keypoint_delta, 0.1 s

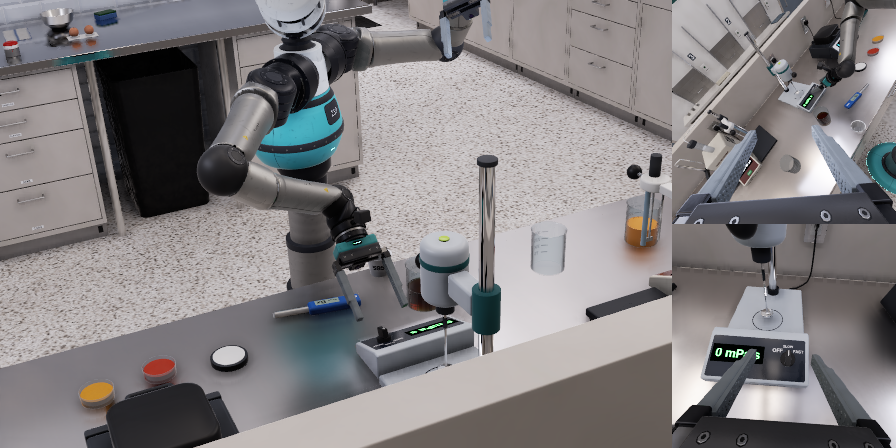R 23 879 1407, 32 63 -71, -92 3 -39, 80. L 237 507 1813, -4 56 -83, -85 42 33, 80. Camera 980, -3 45 89, 100 7 0

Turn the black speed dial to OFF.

R500513490460504485532500514
